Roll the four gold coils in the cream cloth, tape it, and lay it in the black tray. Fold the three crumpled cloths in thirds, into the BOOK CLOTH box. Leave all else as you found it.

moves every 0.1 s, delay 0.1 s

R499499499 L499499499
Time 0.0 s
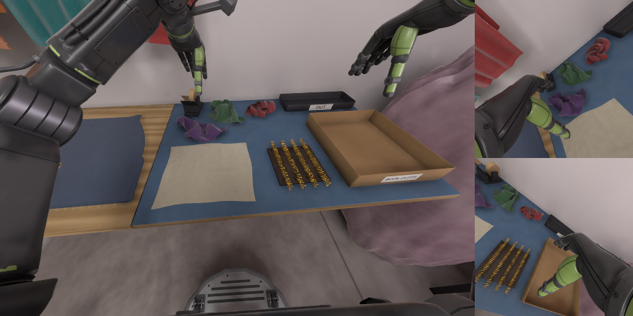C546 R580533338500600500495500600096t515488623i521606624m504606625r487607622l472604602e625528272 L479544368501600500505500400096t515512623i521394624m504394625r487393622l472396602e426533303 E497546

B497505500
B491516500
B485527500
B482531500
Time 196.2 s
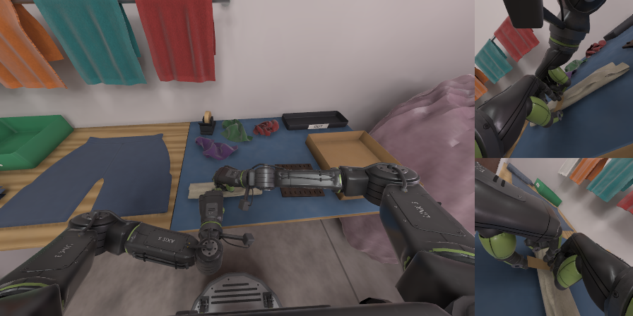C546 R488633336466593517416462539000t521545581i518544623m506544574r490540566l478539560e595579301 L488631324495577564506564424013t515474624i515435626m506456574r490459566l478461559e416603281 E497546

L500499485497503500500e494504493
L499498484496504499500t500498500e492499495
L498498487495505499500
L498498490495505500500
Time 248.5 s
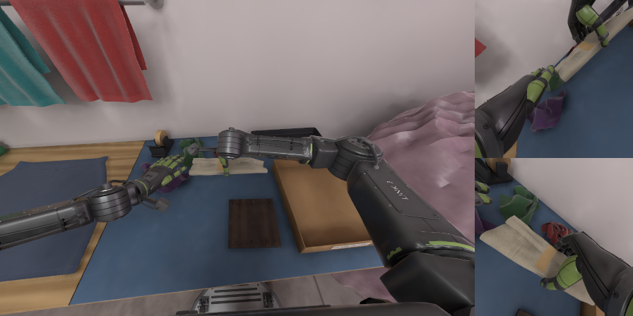C546 R496616350500600500491500600063t515504624i521583625m504582625r487581622l472590609e574567311 L448618329506595530481531407030t556396574i526356597m504346602r482355597l460375583e376564253 E497546

B501499500
B502497500
B504495500
B505494500
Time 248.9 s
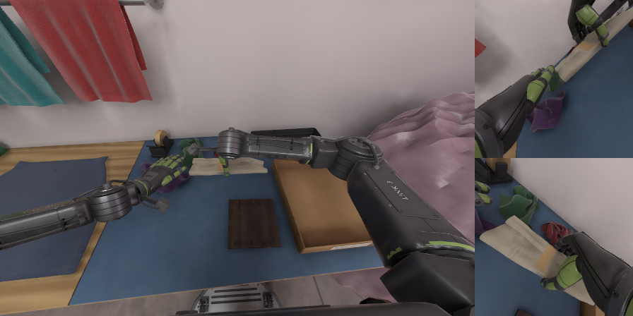C546 R497616350501600500491500600063t515504624i521583625m504582625r487581622l472590609e574567312 L448618329506595530482531407030t556396574i526356597m504346602r482355597l460375583e376564253 E497546

B505494500
B505493500
B506493500
B506492500
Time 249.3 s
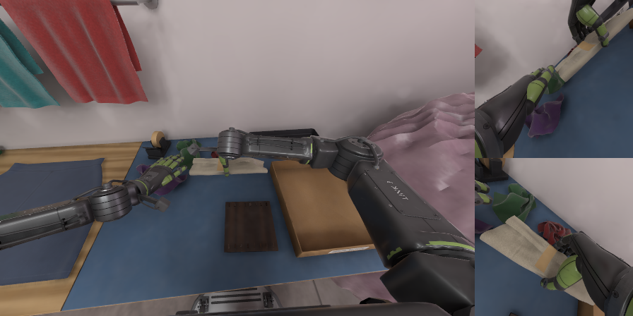C546 R497616350500600500491500600063t515504624i521583625m504582625r487581622l472590609e574567311 L448618329506595530482531407030t556396574i526356597m504346602r482355597l460375583e375564253 E497546

B506492500
B506492500
B506492500
B506493500
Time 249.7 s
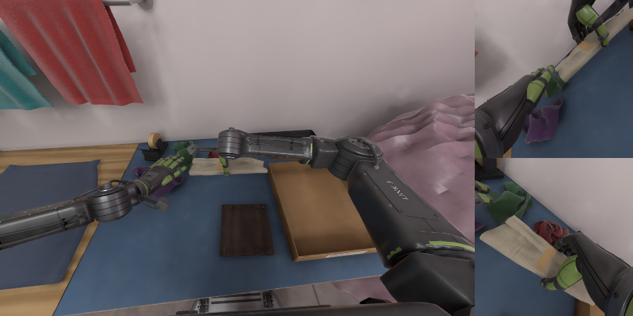C546 R496616350500600500491500600063t515504624i521583625m504582625r487581622l472590609e573567311 L448618329506595530481531407030t556396574i526356597m504346602r482355597l460375583e375564253 E497546

B506494500
B505494500
B504495500
B503496500
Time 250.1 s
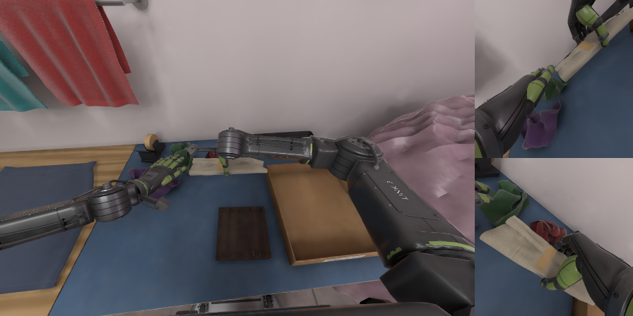C546 R496616350501600500491500600063t515504624i521583625m504582625r487581622l472590609e574567311 L448618329506595530481531407030t556396574i526356597m504346602r482355597l460375583e375564253 E497546

hold
B501499500
B501499500
B502497500
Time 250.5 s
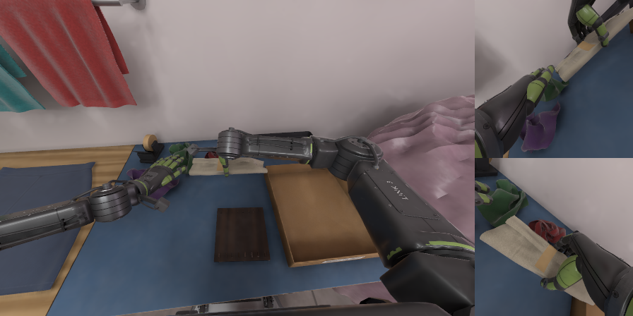C546 R496616350500600500491500600063t515504624i521583625m504582625r487581622l472590609e574567312 L448618329506595530482531407030t556396574i526356597m504346602r482355597l460375583e376564253 E497546

B504495500
B505494500
B504495500
hold
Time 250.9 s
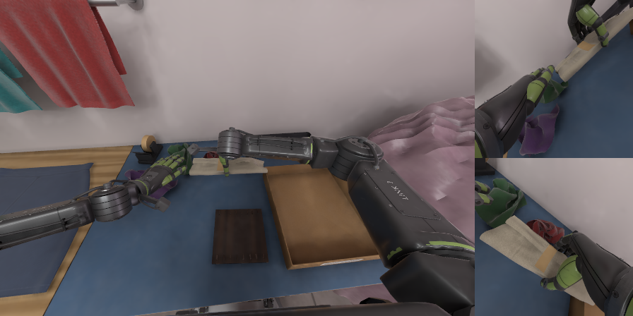C546 R497616350500600500491500600063t515504624i521583625m504582625r487581622l472590609e574567311 L448618329506595530481531407030t556396574i526356597m504346602r482355597l460375583e375564253 E497546

hold
hold
hold
hold
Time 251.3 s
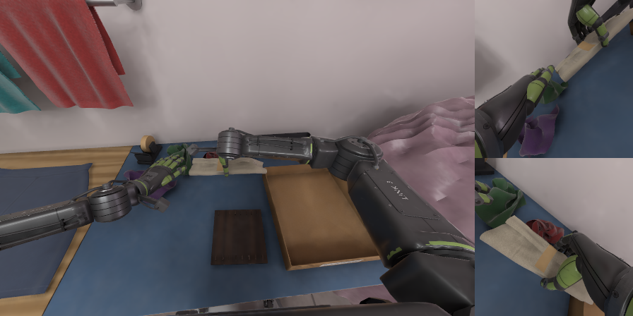C546 R496616350501600500491500600063t515504624i521583625m504582625r487581622l472590609e574567312 L448618329506595530482531407030t556396574i526356597m504346602r482355597l460375583e376564253 E497546

hold
hold
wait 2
R502498500
R505498501
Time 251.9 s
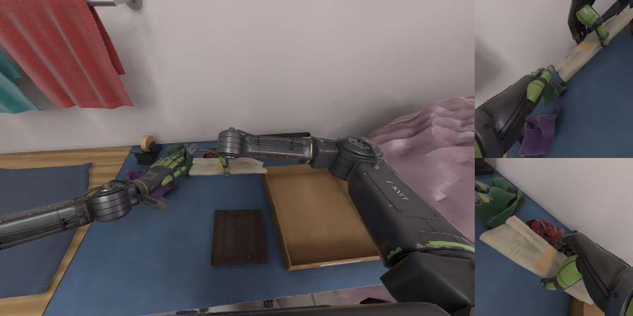C546 R496616350500600500491500600063t515504624i521583625m504582625r487581622l472590609e574567312 L448618329506595530481531407030t556396574i526356597m504346602r482355597l460375583e376564253 E497546

R509498502
R512498504
R516498506501500500500
R519498507
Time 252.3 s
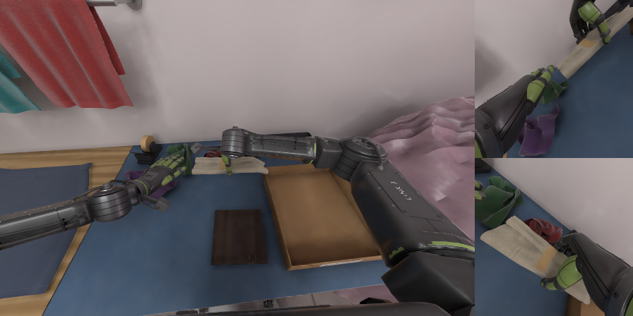C546 R500616352500600500491500600063t515504624i521583625m504582625r487581622l472590609e577567311 L448618329506595530482531407030t556396574i526356597m504346602r482355597l460375583e376564253 E497546

R522498509501500500500
R525497511501500501500
R525497512501500501500
R525498513501500500500e519496494
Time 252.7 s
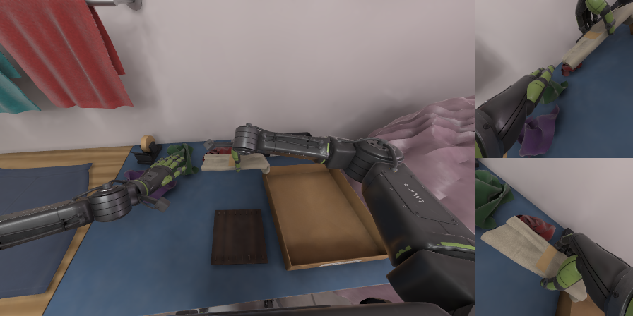C546 R508615356500600501491499600063t515504624i521583625m504582625r487581622l472590609e584567309 L448618329506595530481531407030t556396574i526356597m504346602r482355597l460375583e376564253 E497546

R525498514502500500500e518495494
R525498515
R524499514
R523498515501500500500
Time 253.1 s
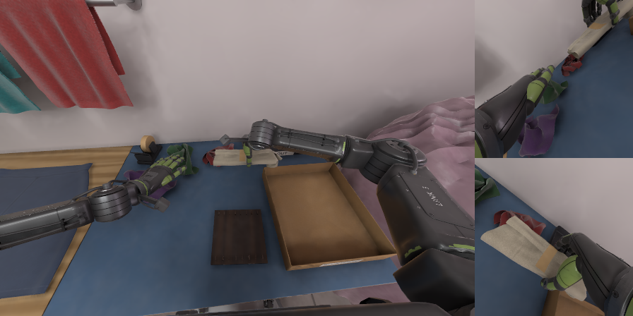C546 R519615362500600503491497600063t515504624i521583625m504582625r487581622l472590609e592566306 L448618329506595530481531407030t556396574i526356597m504346602r482355597l460375583e376564253 E497546

R522498515
R522499515501501500500
R522499516
R521498516501500500500
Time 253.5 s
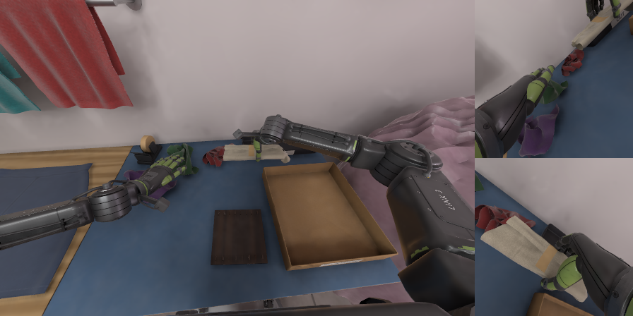C546 R528615369500600504492496600063t515504624i521583625m504582625r487581622l472590609e597566304 L448618329506595530481531407030t556396574i526356597m504346602r482355597l460375583e375564253 E497546

R521498516
R521499516501500500500e505496498
R520500517
R519499518501500501500
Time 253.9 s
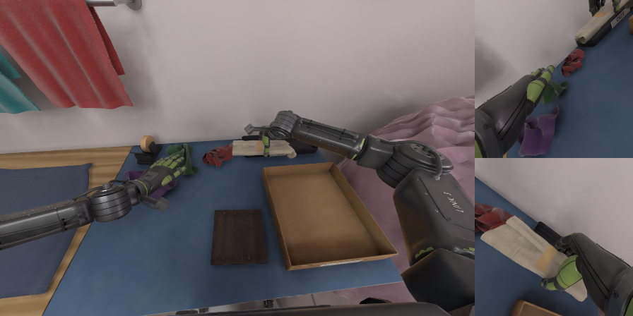C546 R537615376500600505492495600063t515504624i521583625m504582625r487581622l472590609e600565302 L448618329506595530481531407030t556396574i526356597m504346602r482355597l460375583e375564253 E497546

R518501518501500501500
R518502518501501500500
R518503519
R516503520501500500500
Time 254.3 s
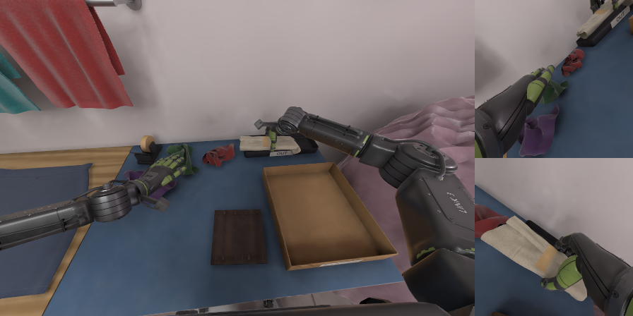C546 R545616384499600506492494600063t515504624i521583625m504582625r487581622l472590609e600565302 L448618329506595530481531407030t556396574i526356597m504346602r482355597l460375583e375564253 E497546

R516503521
R515504521501500500500
R513504519
R511503516
